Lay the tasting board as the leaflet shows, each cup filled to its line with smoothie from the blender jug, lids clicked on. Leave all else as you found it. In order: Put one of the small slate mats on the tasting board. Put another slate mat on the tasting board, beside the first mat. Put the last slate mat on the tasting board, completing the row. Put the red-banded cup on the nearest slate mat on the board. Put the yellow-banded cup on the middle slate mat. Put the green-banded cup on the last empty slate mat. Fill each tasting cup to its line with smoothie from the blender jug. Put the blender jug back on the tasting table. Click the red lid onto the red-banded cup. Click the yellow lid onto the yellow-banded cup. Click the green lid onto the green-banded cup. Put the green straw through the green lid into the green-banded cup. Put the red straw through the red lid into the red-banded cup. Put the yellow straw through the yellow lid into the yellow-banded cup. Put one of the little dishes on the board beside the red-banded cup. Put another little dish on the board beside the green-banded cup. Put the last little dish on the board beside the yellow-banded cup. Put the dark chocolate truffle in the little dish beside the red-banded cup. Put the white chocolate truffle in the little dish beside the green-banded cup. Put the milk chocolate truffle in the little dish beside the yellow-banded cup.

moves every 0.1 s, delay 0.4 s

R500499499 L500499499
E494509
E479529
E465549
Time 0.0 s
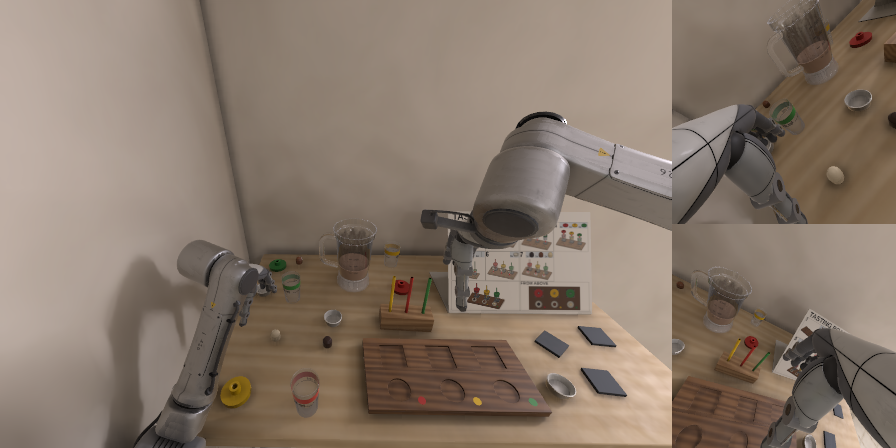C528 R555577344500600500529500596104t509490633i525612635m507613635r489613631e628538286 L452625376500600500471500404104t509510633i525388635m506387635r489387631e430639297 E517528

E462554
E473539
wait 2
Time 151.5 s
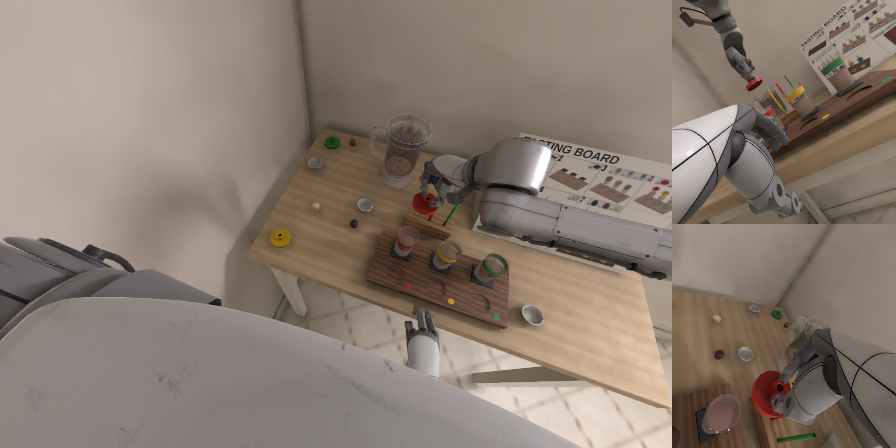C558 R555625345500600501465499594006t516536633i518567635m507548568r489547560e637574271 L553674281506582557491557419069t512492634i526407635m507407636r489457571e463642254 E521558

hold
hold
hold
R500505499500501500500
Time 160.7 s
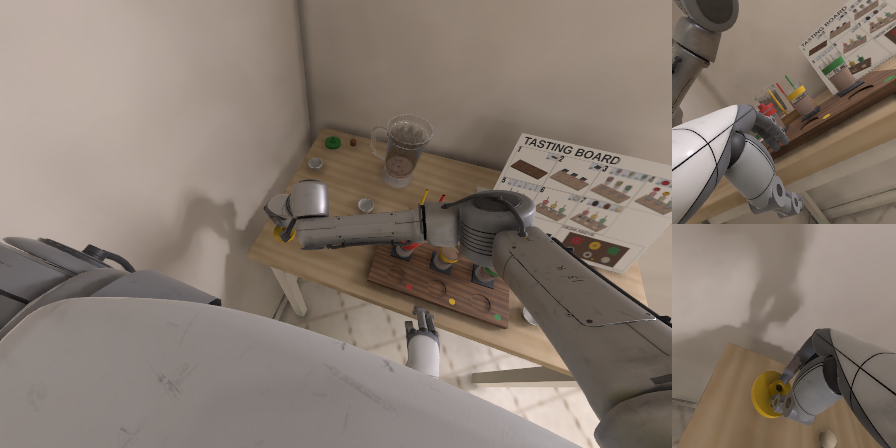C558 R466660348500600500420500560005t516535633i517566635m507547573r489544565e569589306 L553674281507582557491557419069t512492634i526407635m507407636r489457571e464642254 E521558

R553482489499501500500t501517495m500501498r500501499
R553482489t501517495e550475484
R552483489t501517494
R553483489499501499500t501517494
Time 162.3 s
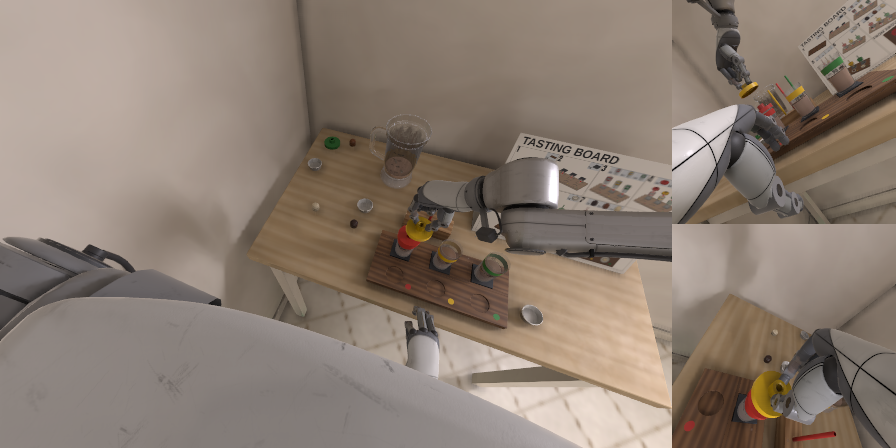C558 R555628332500600501422499563006t516535633i517566635m507548567r489546560e643548270 L553674281506582557491557419069t512492634i526407635m507407636r489457571e463642254 E521558

R509525498t501517494
R501515499t501517494
R498505499t501517494
Rt501517494
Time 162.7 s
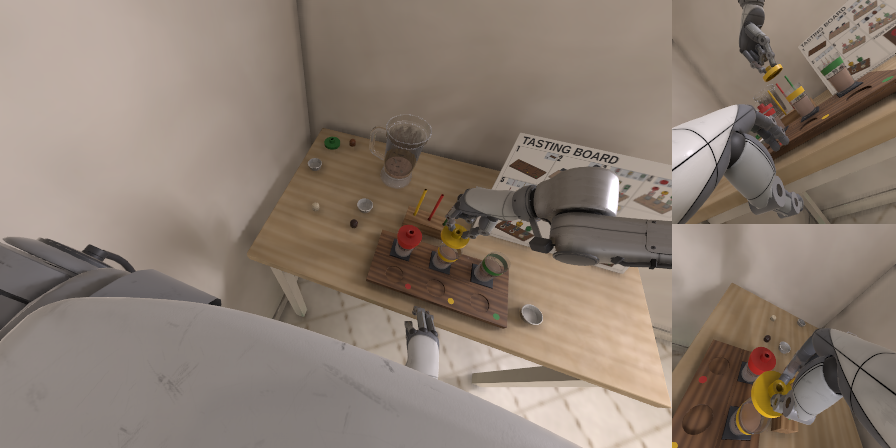C558 R574632328499600501423499564006t516535633i517566635m507548567r489546560e649542258 L553674282506582557491557419069t512492634i526407635m507407636r489457571e463642255 E521558

Rt501517494
R499499499t501517494
Rt501517494
Rt501517494
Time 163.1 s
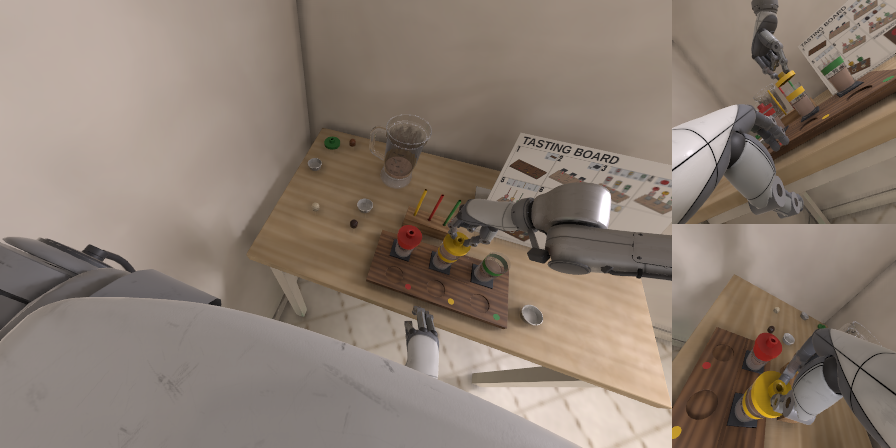C558 R577639328500600500423500564006t516535633i517566635m507548567r489546560e649546257 L553674281506582557491557419069t512492634i526407635m507407636r489457571e463642254 E521558

R498499500t501517494
Rt501517494
Rt501517494
Rt501517494
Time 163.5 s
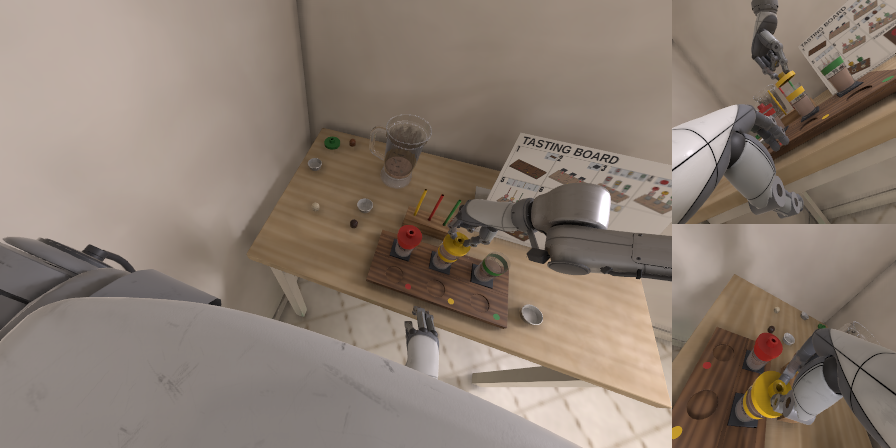C558 R577639328500600500423500564006t516535633i517566635m507548567r489546560e650546257 L553674281506582557491557419069t512492634i526407635m507407636r489457571e463642254 E521558

R498499499t501517494
R498502499t501517494
R498509500t501517494
R498513500t501517494
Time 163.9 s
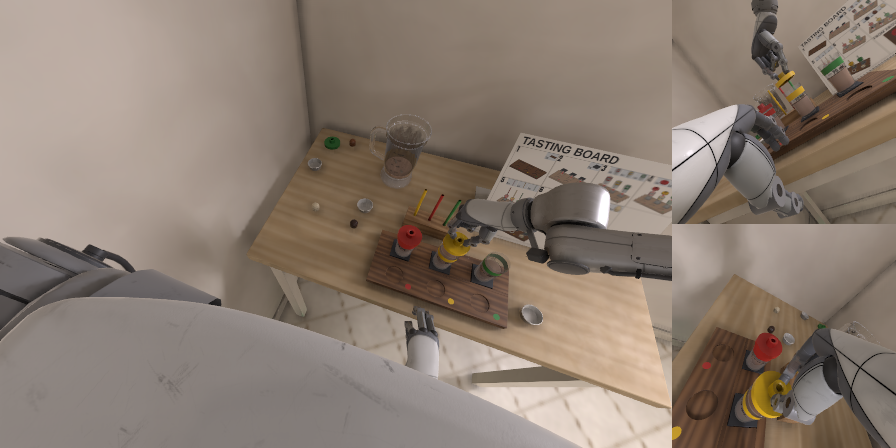C558 R577639328500600500423500564006t516535633i517566635m507548567r489546560e650546258 L553674281506582557491557419069t512492634i526407635m507407636r489457571e463642254 E521558

R499514499t501517494
R499511499t501517494
R499509499t501517495
R498507500t501517495
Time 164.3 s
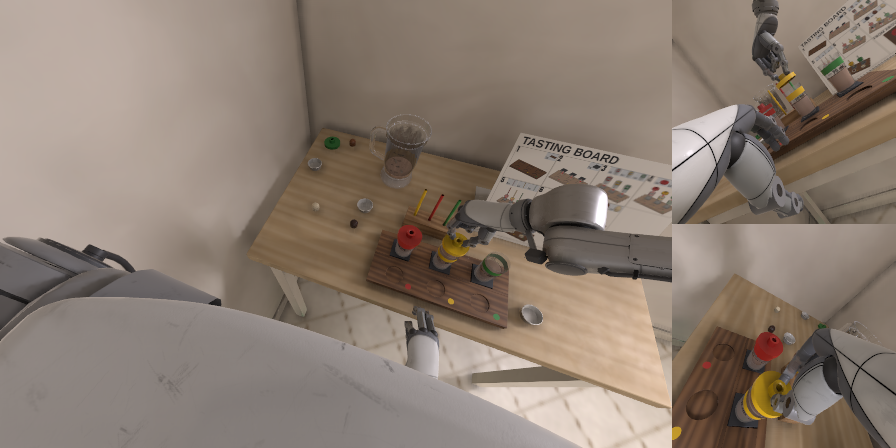C558 R577641328500600500423500564006t516535633i517566635m507548567r489546560e649548258 L553674282506582557491557419069t512492634i526407635m507407636r489457571e463642254 E521558

R498507500t501517494
R499507499t501517494
R499508499t501517494
R499508499t501517494
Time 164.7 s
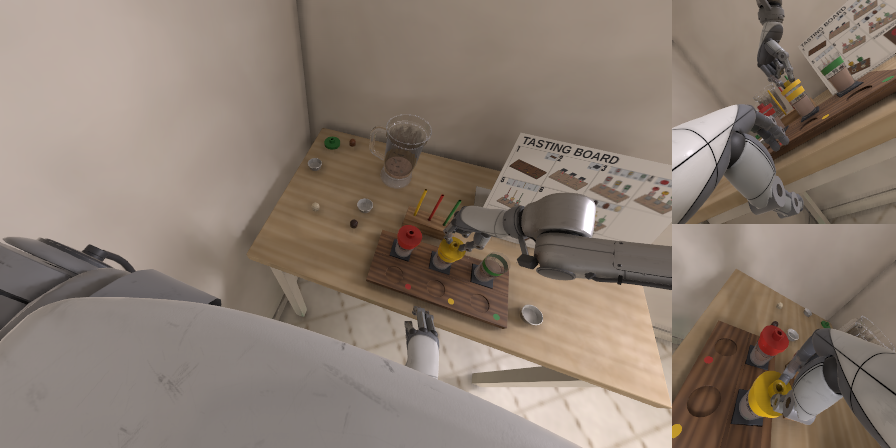C558 R577646328500600500423500564006t516535633i517566635m507548567r489546560e649552258 L553674281506582557491557419069t512492634i526407635m507407636r489457571e463642254 E521558

Rt501517494
R500506499t501517494
R500503499t501517495
R500501498t501517495
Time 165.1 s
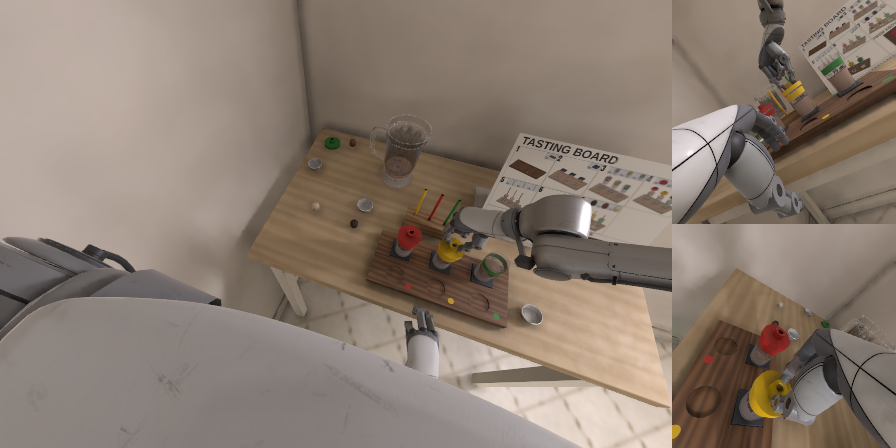C558 R577648329500600501423499564006t516535633i517566634m507548567r489546560e649553259 L553674282506582557491557419069t512492634i526407635m507407636r489457571e463642255 E521558

R499500498t501517495
R499499499t501517495
Rt501517495
Rt501517495
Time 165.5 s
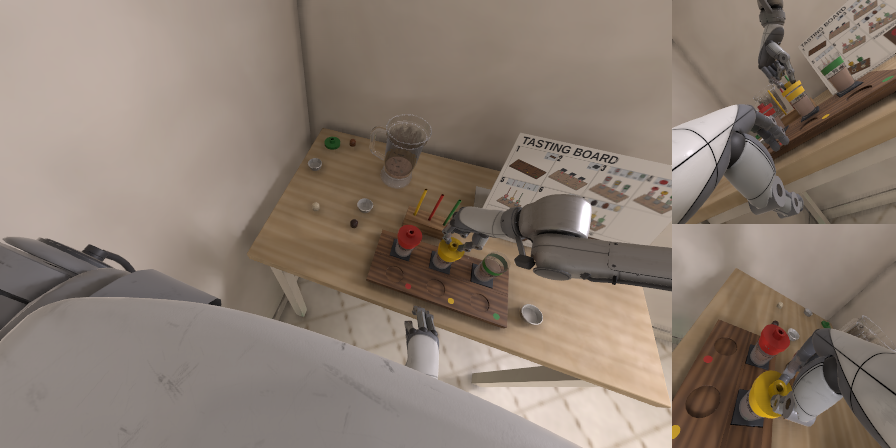C558 R577647329500600501423499564006t516535633i517565634m507548567r489546560e649553259 L553674282506582557491557419069t512492634i526407635m507407636r489457571e463642255 E521558

Rt501517495
Rt501517495i503483494
Rt501517494
Rt501517494
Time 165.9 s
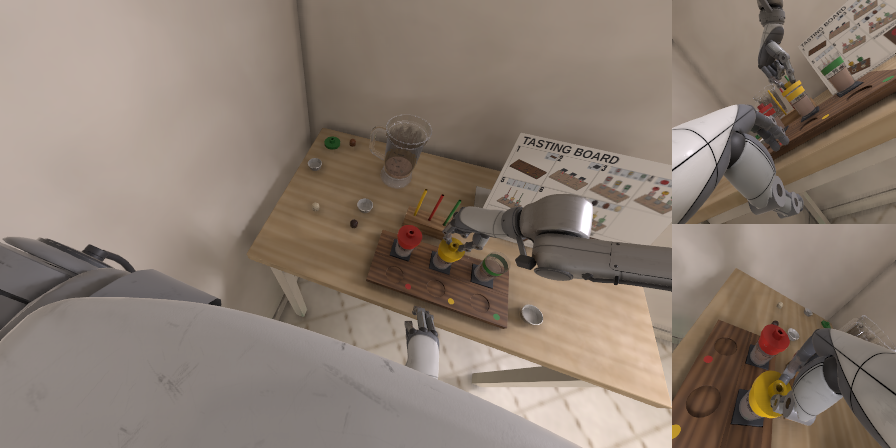C558 R577647328500600500423500564006t516535633i517566635m507548567r489546560e649553258 L553674282506582557491557419069t512492634i526407635m507407636r489457571e463642254 E521558

Rt501517494
Rt501517495
Rt501517495
R499499499t500509498i501491498
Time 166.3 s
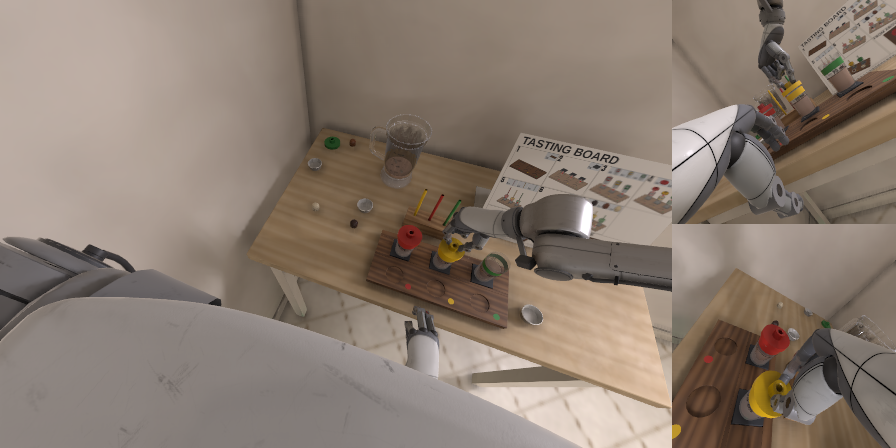C558 R577647328500600500423500564006t516535633i517566635m507548567r489546560e649553258 L553674282506582557491557419069t512492634i526407635m507407636r489457571e463642254 E521558

R499497499t500500499i500500501
R498496499t500499500i500500499
R498496499i500500499
R498496500t500500499i500500499
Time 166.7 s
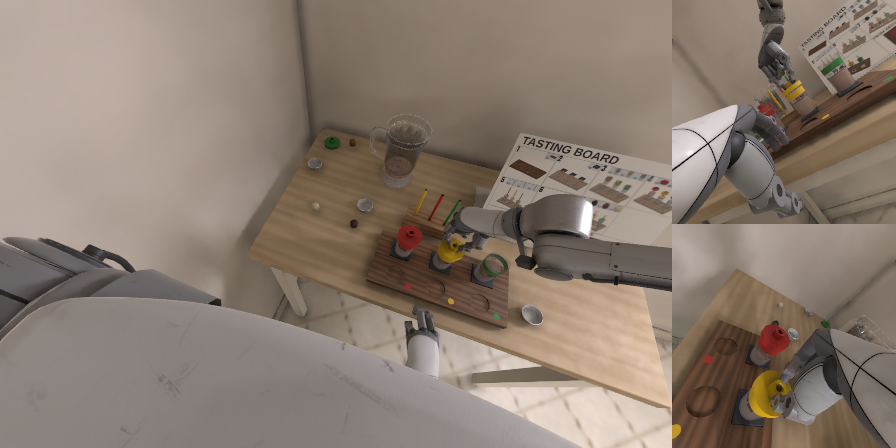C558 R577647328500600500423500564006t516535634i517566635m507548567r489546560e649553258 L553674282506582557491557419069t512492634i526407635m507407636r489457571e463642254 E521558

Rt500500499i500501500
R498494499t499495500i500505500m500500501 L498493499
R499486499t499492501i500508501m500500502r500498505e500486502 L499481499
R499476499m500498508r500497507e501476501 L499468499
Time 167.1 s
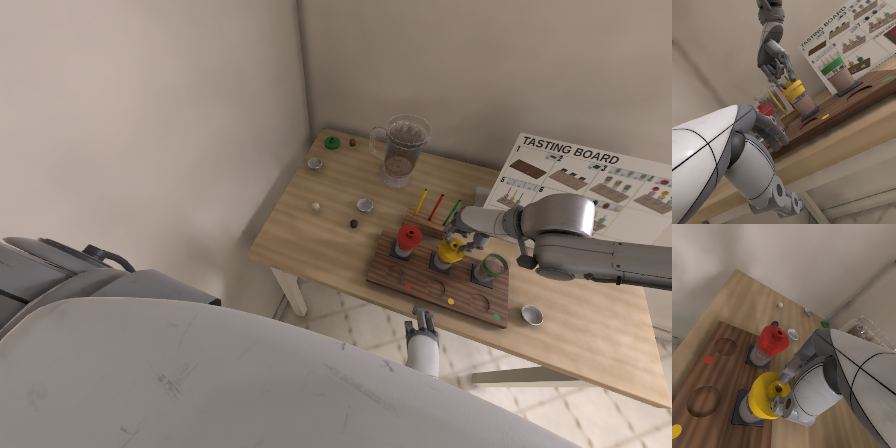C558 R577646328500600500423500564009t516533634i517568635m507548567r489546560e649552258 L553674281506582557491557419069t512492634i526407635m507407636r489457571e463642254 E521558

R499466499m500498508r500498507 L499457500
R498471499m499499508r500500506 L498457500
R498489499m499501505r500500504 L498465499
R499502499m500500502 L499477499
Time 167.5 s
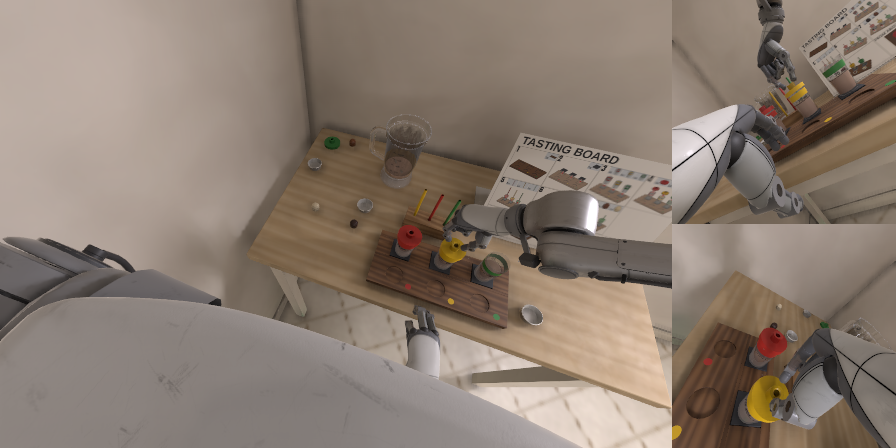C558 R577643328500600500423500564016t515528634i517573635m507548568r489545562e649550258 L553671281506582557491557418069t512492634i526407635m507407636r489457571e463642254 E521558

R499503500m500501502 L500489500
hold
hold
hold
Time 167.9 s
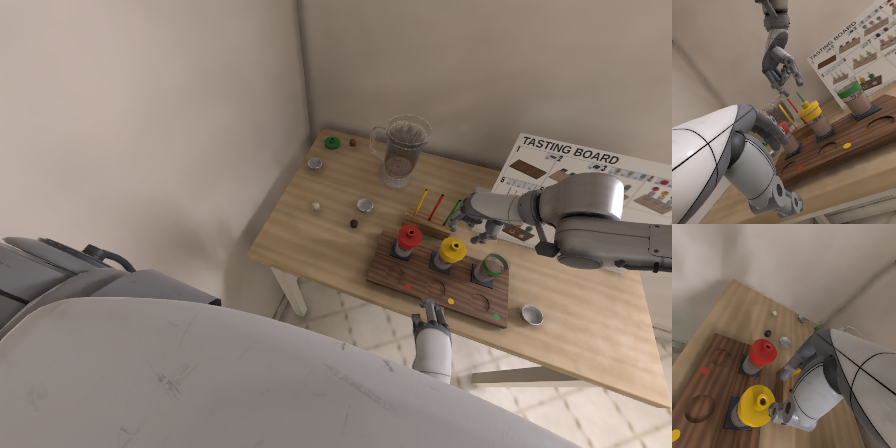C558 R577634328500600501423500564020t514525634i517576636m507546578r489543570e650541257 L553655281507582556491557418069t512492634i526407635m507407636r489457571e464642255 E521558

hold
B501499500
B507495500
B519486500
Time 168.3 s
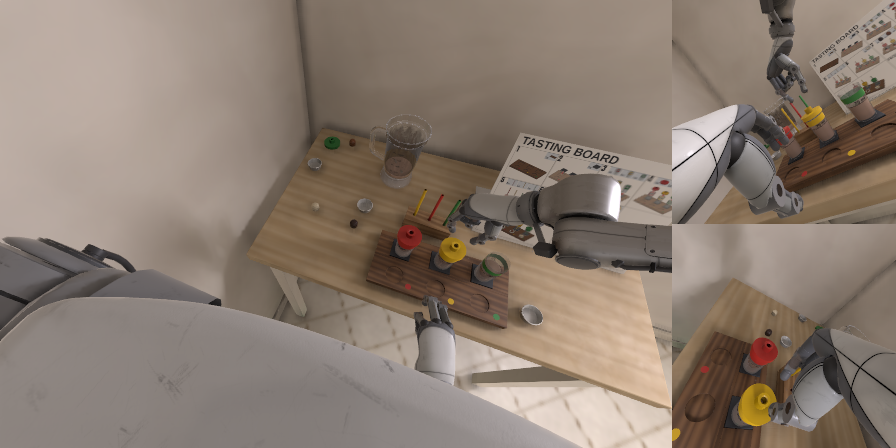C558 R577635328500600500423500564021t514525634i517576636m507547580r489543571e649541258 L553652281506582557491557418069t512492634i526407635m507407636r489457571e464641255 E521558

B532477500
B540470500
B542468500
B539471500
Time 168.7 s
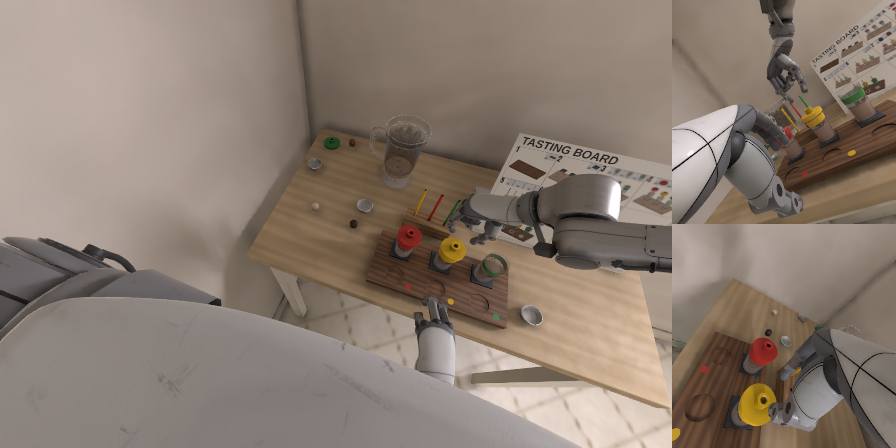C558 R577634328500600500423500564021t514525634i517576636m507547580r489543571e650541258 L553652282507582557491557419069t512492634i526407635m507407636r489457571e466641255 E521558

B532477500
B519486500
hold
hold
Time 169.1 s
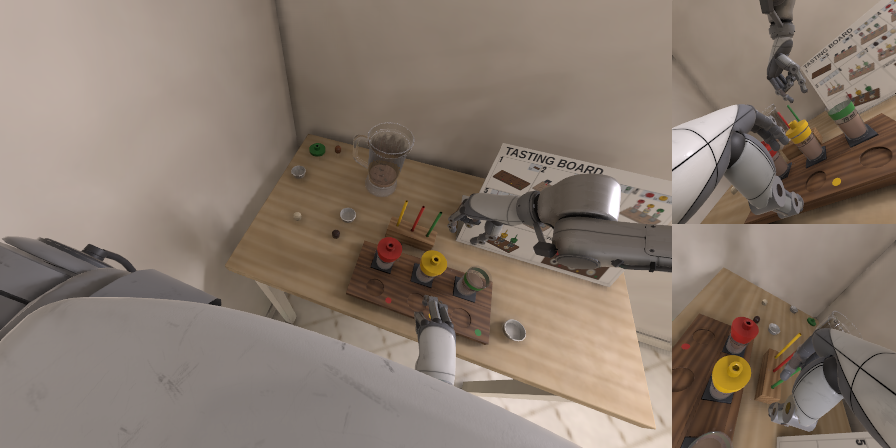C558 R577635328500600500423500564021t514525634i517576636m507547580r489543571e649541257 L553652281506582557491557418069t512492634i526407635m507407636r489457571e464641254 E521558

hold
hold
hold
hold
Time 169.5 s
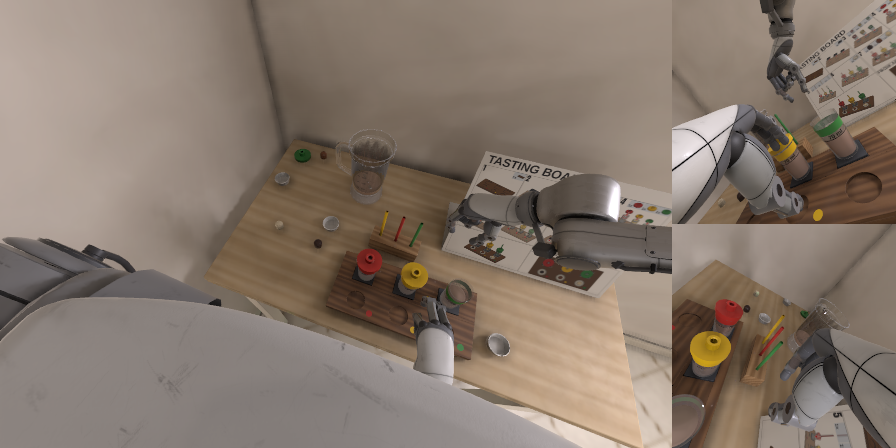C558 R575635327500600500423500564021t514525634i517576636m507547580r489543571e648541256 L551652280506582557491557418069t512492634i526407635m507407636r489457571e462641253 E521558

hold
hold
hold
hold
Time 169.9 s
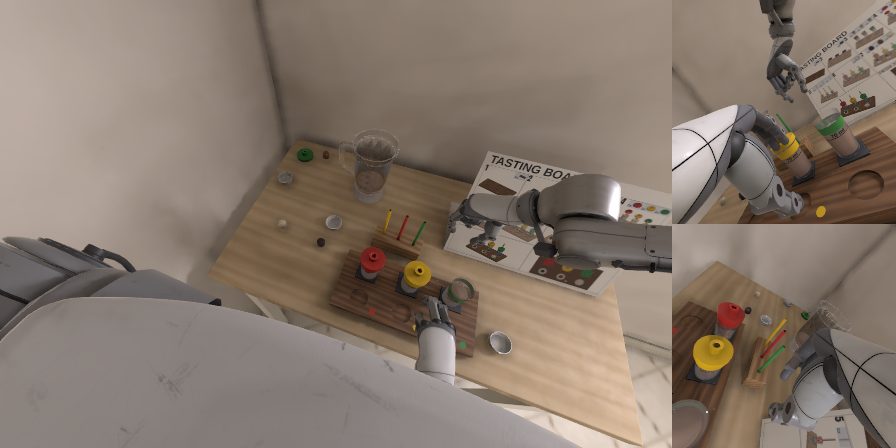C558 R577635328500600500423500564021t514525634i517576636m507547580r489543571e650541258 L553652282506582557491557419069t512492634i526407635m507407636r489457571e465641255 E521558

hold
Lt500501500i499497500m500504499
Lt499506501i496491501m499523490
Lt498513500i494489501m499539471
